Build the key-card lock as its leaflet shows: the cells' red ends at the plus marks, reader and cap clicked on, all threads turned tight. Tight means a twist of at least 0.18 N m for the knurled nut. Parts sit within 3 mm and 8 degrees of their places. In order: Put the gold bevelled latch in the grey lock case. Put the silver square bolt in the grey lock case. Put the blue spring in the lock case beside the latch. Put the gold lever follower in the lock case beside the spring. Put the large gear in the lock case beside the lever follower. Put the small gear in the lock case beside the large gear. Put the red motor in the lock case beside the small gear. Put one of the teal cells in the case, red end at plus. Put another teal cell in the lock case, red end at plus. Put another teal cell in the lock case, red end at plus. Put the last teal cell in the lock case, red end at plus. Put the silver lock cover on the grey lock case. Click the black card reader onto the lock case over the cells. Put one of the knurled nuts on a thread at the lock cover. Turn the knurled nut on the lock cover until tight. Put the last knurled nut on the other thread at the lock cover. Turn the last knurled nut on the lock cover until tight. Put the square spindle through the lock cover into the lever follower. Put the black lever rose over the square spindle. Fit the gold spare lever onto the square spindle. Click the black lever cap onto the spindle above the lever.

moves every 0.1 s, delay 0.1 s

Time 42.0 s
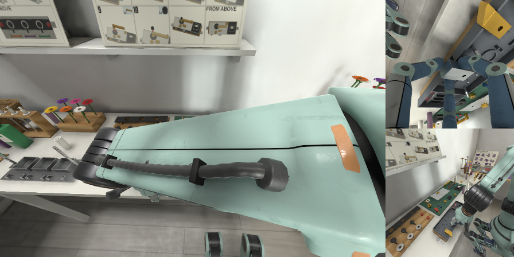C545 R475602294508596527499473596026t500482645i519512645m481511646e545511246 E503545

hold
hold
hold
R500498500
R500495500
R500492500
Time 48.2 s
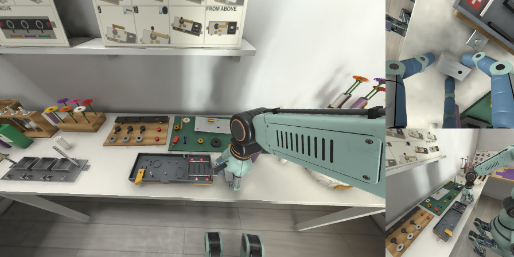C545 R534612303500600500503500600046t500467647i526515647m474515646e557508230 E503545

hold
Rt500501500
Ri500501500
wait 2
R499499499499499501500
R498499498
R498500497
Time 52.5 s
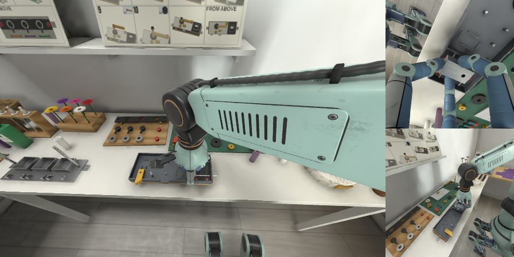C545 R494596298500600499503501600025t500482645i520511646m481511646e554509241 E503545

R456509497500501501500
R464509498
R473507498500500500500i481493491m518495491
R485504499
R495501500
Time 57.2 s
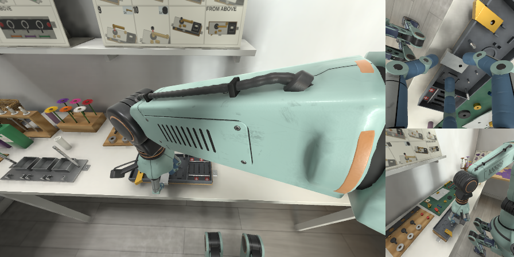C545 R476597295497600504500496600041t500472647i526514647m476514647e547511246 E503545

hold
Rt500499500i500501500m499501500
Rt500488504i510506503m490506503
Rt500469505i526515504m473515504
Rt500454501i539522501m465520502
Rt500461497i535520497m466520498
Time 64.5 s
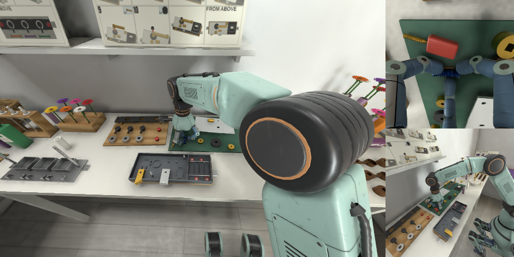C545 R490614346500600493552506585018t500483633i515508633m485509632e532530277 E503545

Rt500505500i502501500m500500501
Rt500500499i498499499m501499499
Rt500501498i494497497m504497497
Rt500502497i491495495m507496495
Rt500502499i495498498m506497497
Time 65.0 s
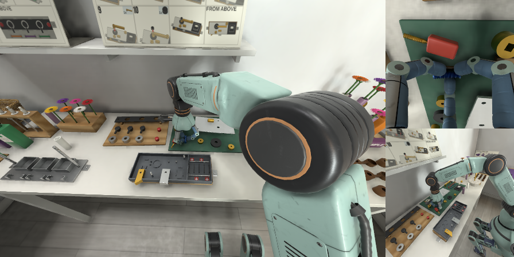C545 R490614346500600493552505585014t500486631i513506631m486508632e532530277 E503545

Ri497500500m506497497
Ri499502501
Ri498502500m506496496
hold
hold
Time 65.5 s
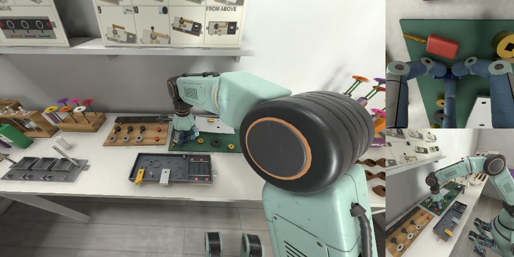C545 R491614346500600493552505585013t500486632i512505631m486508632e532530277 E503545

R500498500
R500496500
R500493500
R499490499i498502500m505495496
R495488494
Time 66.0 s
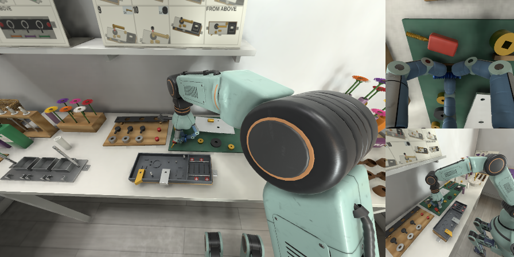C545 R490611346500600493552506585012t500486632i512505631m486508632e532529276 E503545

R489486489501500501500
R483485484501500502500i497500498m505498498
R478486480501500502500
R474488476501500502500
R472490473501500503500
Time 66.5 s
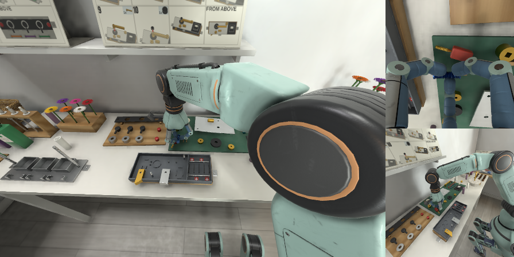C545 R480603336498600495552505585012t500486632i512505631m486508632e532525270 E503545

R471492472500500504500m505497497
R470494471499500504500
R469497471500500504500
R470501470500500505500
R473503473499500506500
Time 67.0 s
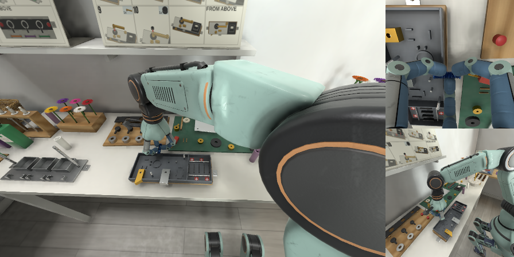C545 R464601320491599496552508585012t500486632i512505631m486508632e531521263 E503545

R476504476499500506500
R481505481499500505500t500503498i496499498m506497497
R485505485499500504500t500502498i497500498m504497497
R492503492t500502499
R497501497
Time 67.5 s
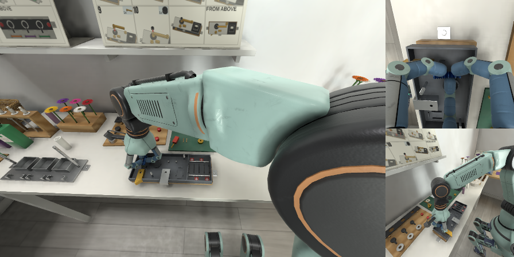C545 R455603311483598495551513585012t500486632i512504631m487508632e530520261 E503545

R500500500500500501500i497501499
hold
hold
hold
hold
R500501501500503500500
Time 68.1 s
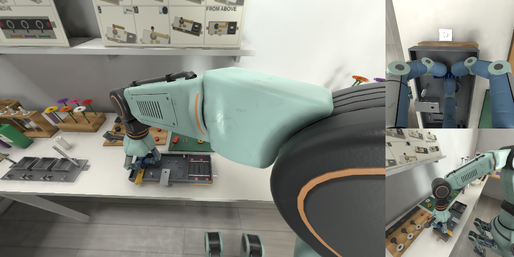C545 R455603311482598495551514585012t500486632i512505631m486508632e530520261 E503545

R499502501500505500500
R499504501
R500505500
R501505500
R500505500
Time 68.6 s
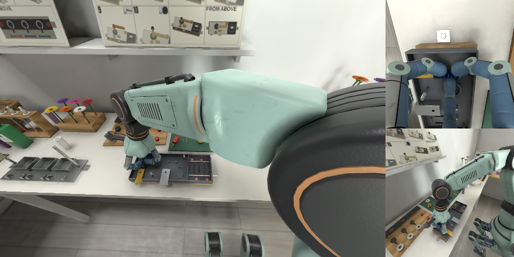C545 R454605311482598496555514583012t500486632i512505631m486508632e530520261 E503545

R500505500
R500505500
R500504500
R500500500t500503498i495500498m505497498
Ri495500497m506497498
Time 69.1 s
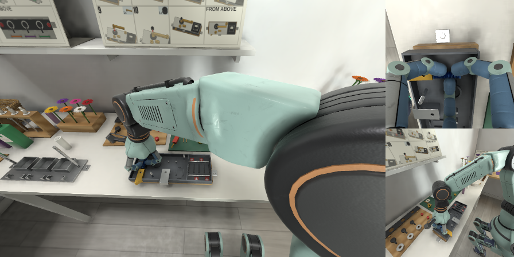C545 R454607311482598496555513583012t500486632i512505631m486508631e530520262 E503545

hold
hold
hold
hold
R500500500t500502498i497500498m505497497
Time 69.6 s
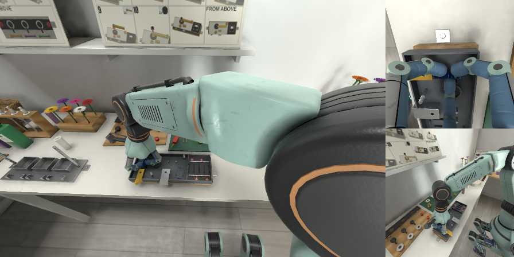C545 R454606311482598496555514583011t500487632i511504631m486508631e530520261 E503545

R500499500t500501499i498501499m505497498
R500498500
R500498500
hold
R500499500
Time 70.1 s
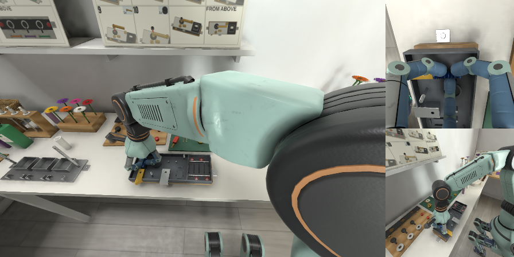C545 R454606311482598496555514583012t500486632i511504631m486508632e530520261 E503545

hold
hold
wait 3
R500500500501500500500
R499500499502501500500
R499501499503501499500
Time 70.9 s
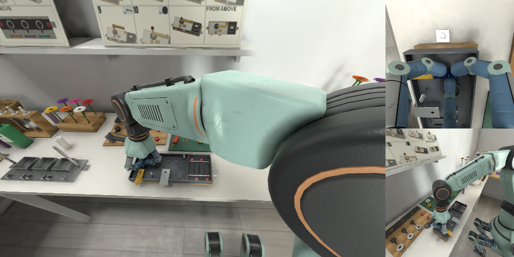C545 R454606311482598497555512582012t500486632i511504631m486508632e530519261 E503545

R500503500
R500504500
R500504500
R500504500
R500500500t500503498i496501497m506497497
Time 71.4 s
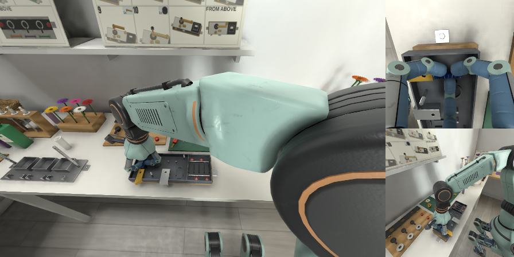C545 R454607311483599499556510583012t500486632i512504631m487508631e530519261 E503545

Ri495500497
hold
Rm506496497
hold
hold
Rt500501499i497502499m504497498
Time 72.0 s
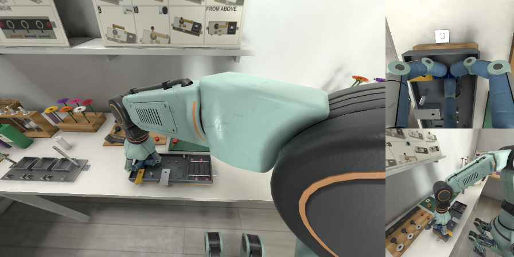C545 R454606311483599499556510583011t500486631i511504630m487508631e530519260 E503545

R499500500500500499500
R499501500500501498500
R499501500500501495500
R499501500500500493500
R499502500501500493500
R500502500501500493500
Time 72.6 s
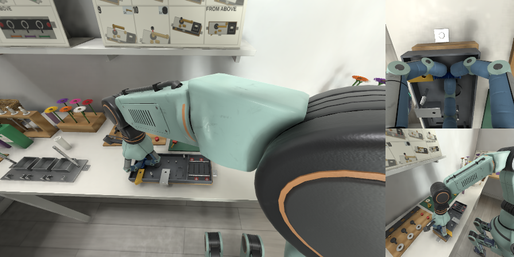C545 R454607311491600499557506582011t500486631i511504630m487508632e526521262 E503545

R500501500501500494500
R499502500500500495500
hold
hold
Rt500502499m505496497
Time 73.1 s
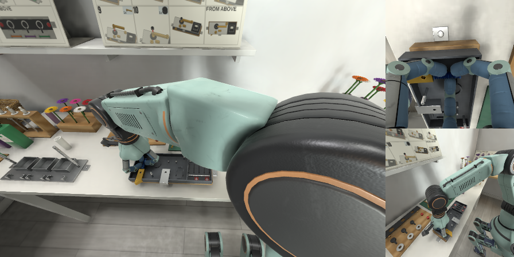C545 R454607311499600500557501582011t500486631i511504630m487508632e523523263 E503545

Rm504496497
Rm505496497
Rt500503498i496501498m506495496
Rm505496497
Rt500501499i498500499m502498499
Rt500499500i501500500m499500500
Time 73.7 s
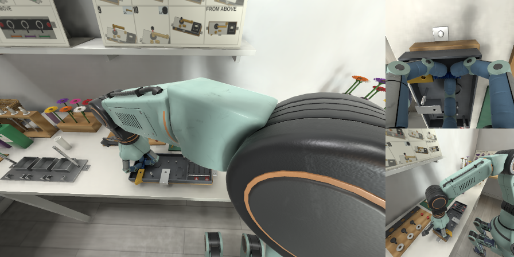C545 R454607311499600500557501582011t500487631i511504630m487508631e523523263 E503545

Rt500497500i503502500m497501500
hold
hold
hold
Rt500498501m499501501
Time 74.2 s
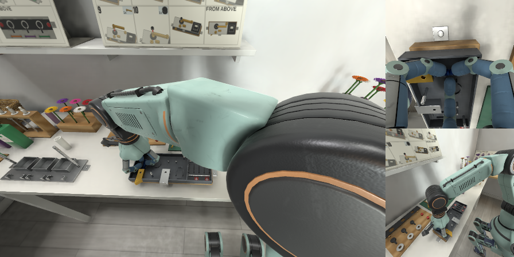C545 R454607311499600500557501582015t500485631i513505630m485509631e523523263 E503545

Rt500497501i501501501
R499500500
R499499500
R499497500t500497502i501502501m499501501
R500495500t500497502m501500500
R500491500i501500500m501499500
R500486500i501501501
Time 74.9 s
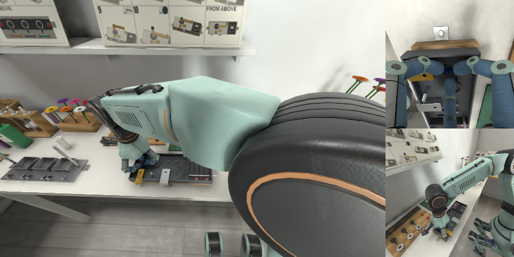C545 R454605311499600500557501582018t500482632i514506631m485509632e524522262 E503545

R500484500t500501500i501502501
R500485500m500500501
R500489500i501502501m499500501
R500492500t500499500
R500496500t500499500
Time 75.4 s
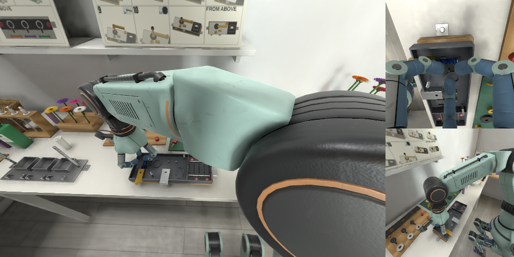C545 R454598311499600500557501582019t500482632i515508632m485509632e524522261 E503545

hold
hold
R500495500
R500489500
R500483500
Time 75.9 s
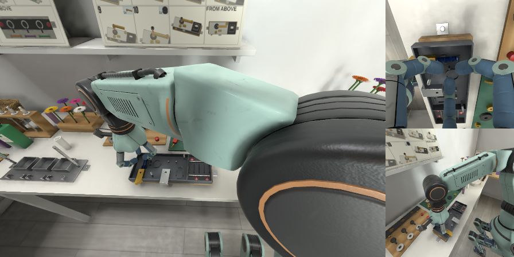C545 R454595311499600500557501582020t500482633i516509632m484509633e525521261 E503545

R500481500
R500482500
R500487500
R500493500
hold
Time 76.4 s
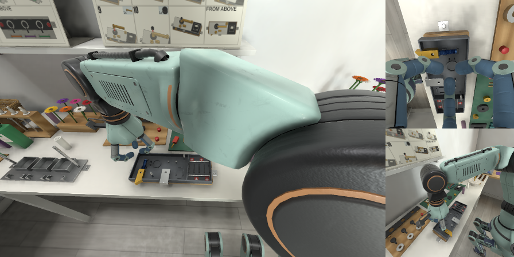C545 R454588311499600500557501582020t500482633i516509632m484509633e525521260 E503545

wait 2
Rt500498502i502502502m498502502
Rt500485510i514509511m486508511
Rt500464516i534520517m466520517
Rt500448512i547527512m453527512
Rt500457505i542524503m458524503
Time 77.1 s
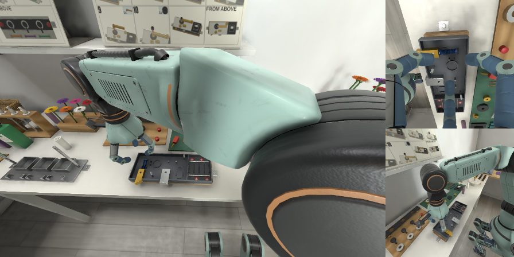C545 R454588311499600500557501582090t500447649i546527649m454527650e525521260 E503545

Rt500473498
Rt500487497m490506497
hold
hold
Rt500501500i501500499m499501499
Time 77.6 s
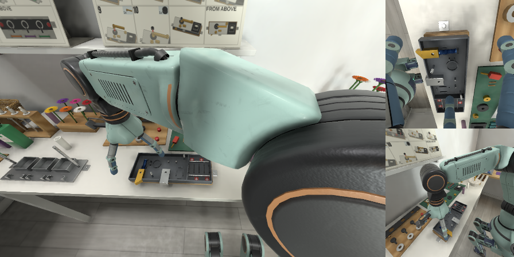C545 R454588311499600500557501582142t500418646i571541647m429541647e525521260 E503545

Rt500509503i494496502m506496502
hold
Rt500509503i494497502m506496502
Rt500509503i494497502m506496502
Rt500509502i494497502m506497502
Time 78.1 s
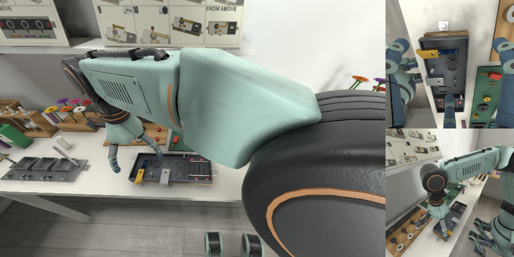C545 R454588311499600500557501582129t500430650i564537649m436537649e525521260 E503545

Rt500509502i494496502m507497502
Rt500509502i494496502m507497502
Rt500509502i494496502m506496502
Rt500509501i493496501m506496501
Rt500509501i493497501m506496501
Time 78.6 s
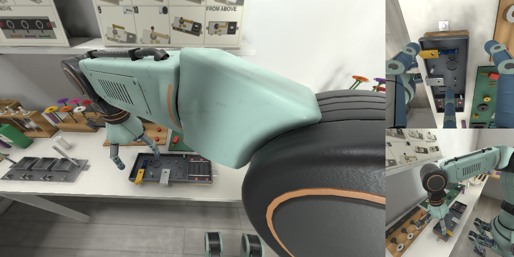C545 R454588311499600500557501582106t500444653i555531652m445531652e525521260 E503545

Rt500509501i493497501m506496501
R500500501t500509501i493496501m506496501
R502503507501501500500t500509500i494496501m507496501
R504506514t500509500i494496501m507497501
R507508520501502499500t500509499i494496500m507497500
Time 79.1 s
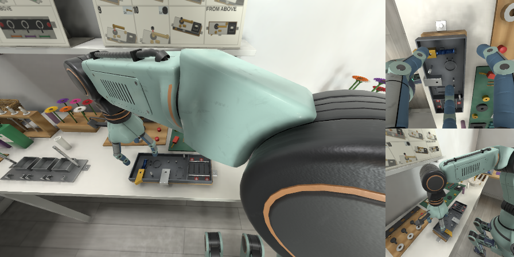C545 R455589314499600501558500582082t500458654i546526653m455526653e525522261 E503545

R509511525501502499500t500507499i494496500m507496500
R511513530502503499500t500505499i493496500m506496500
R512513535502504498500t500505499i493496500m506496500
R513514538503504498500t500504499i493496500m506496500
R514515539504504497500t500504498i493496499m506496499
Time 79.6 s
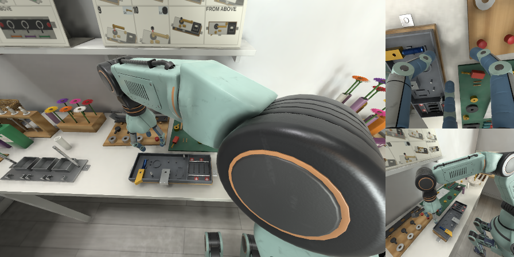C545 R461596331502600503563496578061t500468653i536520653m464521653e522527269 E503545

R516514541505504497500t500503498i493497499m506496499
R516513542506505496500t500503498i494497499m506496499
R517512542506505496500t500504498i494496499m506497499
R518511542506504495500t500505498i495497499m506497499
R519508541506504495500t500505498i496497499
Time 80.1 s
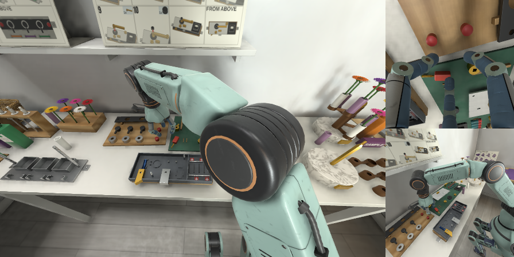C545 R470602354510599512568484572043t500474649i527515652m473516652e518537279 E503545

R519505538507504494500t500504498i497498499m503498499
R520502535506503494500t500504498m502499499
R520500531505502495500i498499499m502499499
R518498526504502495500t500501499i498499499m502499499
R515497519502502496500m502499499
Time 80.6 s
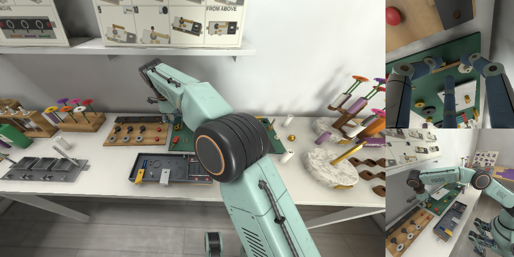C545 R481603373520596520570472566034t500479647i523513650m476513650e516548288 E503545

R508499510501501498500i498499499m502499499
R503500504501500499500m502499499
Ri498499499m502499499
hold
Ri499499499m502499499
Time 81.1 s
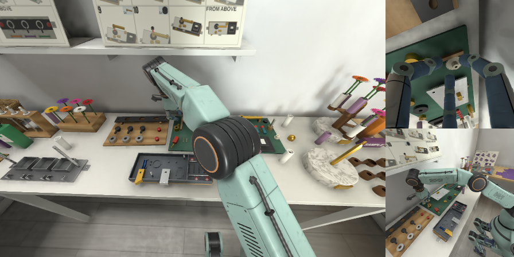C545 R483603375522595521570470565029t500479646i520511649m480512649e516550290 E503545

Ri499499499
Rm501499499
Ri499500499m501499499
Ri499500499
Ri498500499m501500499
Ri499499499m501500499
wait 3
R501501499
R502504498499499500500
R501507499
R500511500
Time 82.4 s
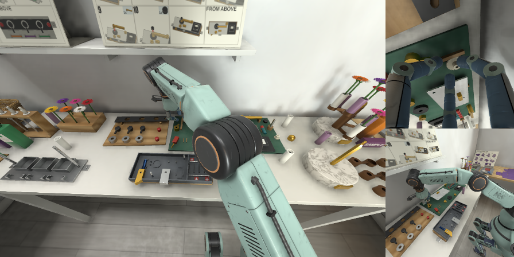C545 R484604375522595520569470566026t500479646i518510647m482511647e516550289 E503545

R500512500
R500510500
R500507500
R500504499
R500502497
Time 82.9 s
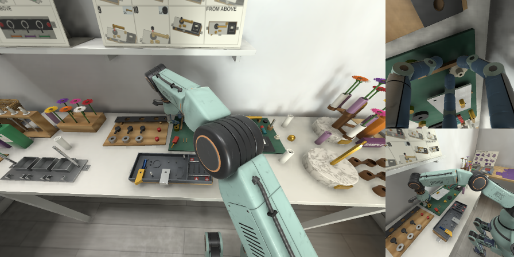C545 R484609375522595520569470566026t500479646i518510647m482511647e517549289 E503545

R500501495
R500501493t500499501
R500500493
R500500494t500497502
R499501494t500496502
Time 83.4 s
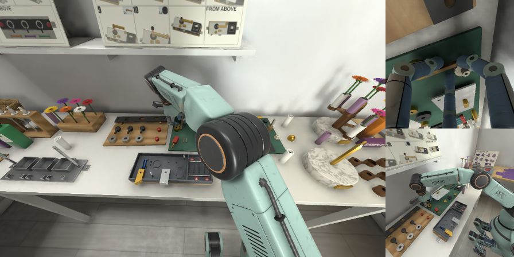C545 R484609372522595520569470566025t500480647i518510647m482511647e518546287 E503545

R500501493
R500500493t500494502
R500501496t500494501
hold
R500500501t500496500
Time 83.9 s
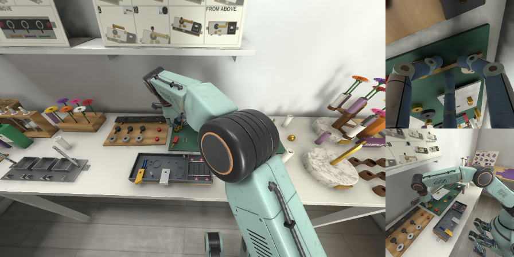C545 R484609369522595520569470566026t500479647i518510647m482511647e519543285 E503545

R500497502
R500492502t500499500
R500487501t500503500
R500485501
R500487501t500503500
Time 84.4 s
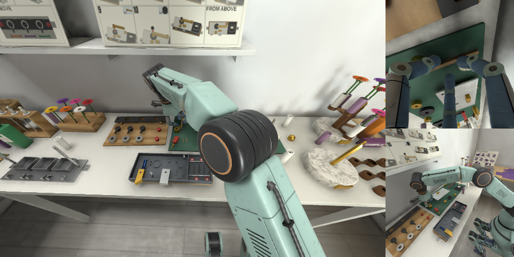C545 R484605370522595520569470566027t500477647i518510647m482511647e518544285 E503545

R500492500
hold
hold
hold
R500500495499496501500t500495500i504503500m496502500
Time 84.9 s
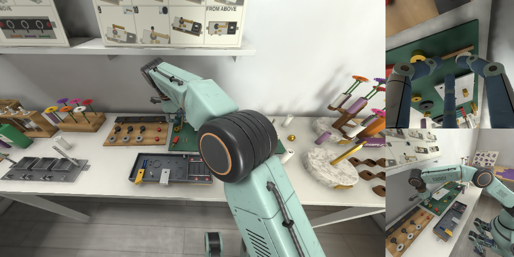C545 R484602370522595520569470566026t500479647i518510647m482511647e518544285 E503545

R499499490498491501500
R498498486496483501500
R497500485494476501500
R498500485493469500500
R498501486493464499500
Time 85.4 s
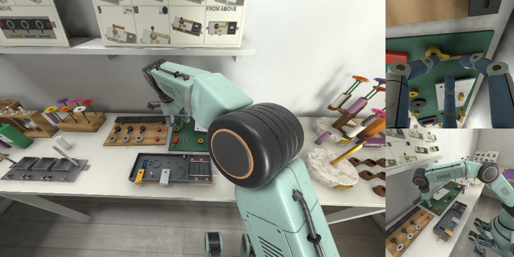C545 R483602363514597519541477588035t500474647i522513647m478513647e523536280 E503545

R498502488492459499500
R497503491492456498500
R497503494493453497500
R498504496493452497500
R499503498494453497500
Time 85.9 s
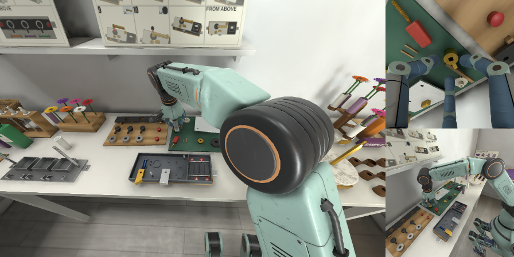C545 R481604358505599513460490591035t500474647i522513647m478513647e526533278 E503545

R498503500494453497500
R498503501494456498500
R500503503495460499500
R501503503495466499500
R500503503495472499500
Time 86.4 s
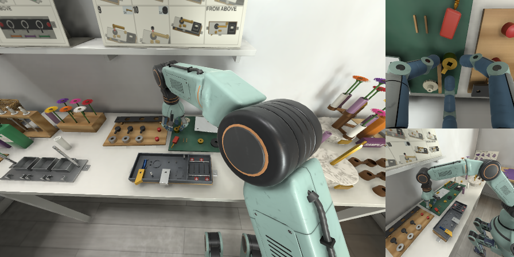C545 R480605359500600505407498537035t500474647i522513647m478513647e526536282 E503545

R500502503495479500500
R500501502496487500500
R500501501498494500500
hold
hold
